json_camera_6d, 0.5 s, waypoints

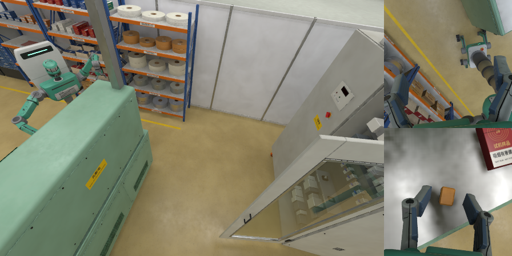R -1535 272 1865, 28 88 38, -75 45 -49, 53. L -1153 -611 2156, -8 67 74, -54 59 -59, 116. Base. Camera 1713, 8 -67 -74
{"right": {"position": [-1.535, 0.272, 1.865], "rotation": [0.601, 0.150, -0.785, -0.747, 0.454, -0.486], "gripper": 0.053}, "left": {"position": [-1.153, -0.611, 2.156], "rotation": [0.836, 0.448, -0.318, -0.544, 0.593, -0.594], "gripper": 0.116}, "base": [0.000, 0.000, 0.000]}

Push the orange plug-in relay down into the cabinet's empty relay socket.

{"right": {"position": [-1.534, 0.276, 1.867], "rotation": [0.598, 0.148, -0.788, -0.749, 0.453, -0.483], "gripper": 0.013}, "left": {"position": [-1.152, -0.611, 2.156], "rotation": [0.836, 0.447, -0.318, -0.543, 0.592, -0.595], "gripper": 0.116}, "base": [0.000, 0.000, 0.001]}
